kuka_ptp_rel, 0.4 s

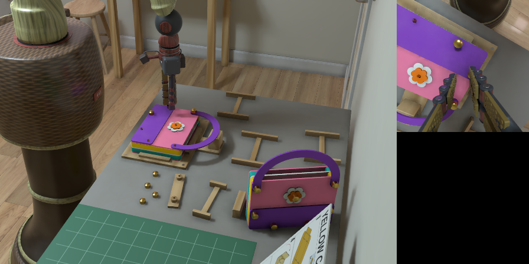R joints -7 14 50 102 0 14 -23, 439 48 94, -1 0 -100, -49 87 0, 25. Torso joints 357. Base. Camera 926 -1307 973, -23 79 -57, 96 28 0

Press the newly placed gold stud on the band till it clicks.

PTP_REL {A1 0.21, A2 1.42, A3 0.33, A4 -0.97, A5 0.17, A6 -0.54, A7 -0.39}
